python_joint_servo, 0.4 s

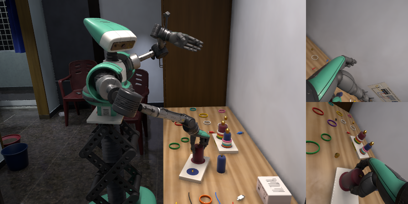R joints 98 67 -121 106 86 -26 -5, 474 -234 90, 0 0 -100, 73 68 0, 50, tips 15 16 125, 24 80 126, 6 81 126, -10 43 56, -22 42 51. L joints 108 30 -63 118 -128 85 -21, 459 -62 610, 50 -84 -20, -80 -54 26, 96, tips 15 12 123, 21 -106 124, 4 -106 125, -13 -107 122, -28 -104 102. Torso joints 303. Base. Camera 309 -1353 742, -5 94 -33, 100 4 -4
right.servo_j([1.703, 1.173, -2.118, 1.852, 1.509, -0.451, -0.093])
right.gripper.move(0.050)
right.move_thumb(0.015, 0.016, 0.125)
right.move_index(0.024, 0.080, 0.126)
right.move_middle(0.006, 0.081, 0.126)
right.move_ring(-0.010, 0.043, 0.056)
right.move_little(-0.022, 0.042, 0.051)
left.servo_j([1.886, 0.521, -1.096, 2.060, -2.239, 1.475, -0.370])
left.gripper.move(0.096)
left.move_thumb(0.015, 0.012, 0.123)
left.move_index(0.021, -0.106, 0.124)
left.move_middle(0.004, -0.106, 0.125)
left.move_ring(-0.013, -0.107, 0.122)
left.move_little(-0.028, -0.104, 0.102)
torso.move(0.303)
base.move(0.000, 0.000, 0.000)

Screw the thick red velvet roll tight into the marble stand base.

right.servo_j([1.621, 1.184, -2.040, 2.007, 0.742, -0.682, 1.016])
right.gripper.move(0.035)
right.move_thumb(0.016, 0.025, 0.123)
right.move_index(0.023, 0.075, 0.125)
right.move_middle(0.006, 0.073, 0.124)
right.move_ring(-0.010, 0.042, 0.056)
right.move_little(-0.022, 0.041, 0.051)
left.servo_j([1.889, 0.519, -1.094, 2.057, -2.237, 1.477, -0.371])
torso.move(0.302)
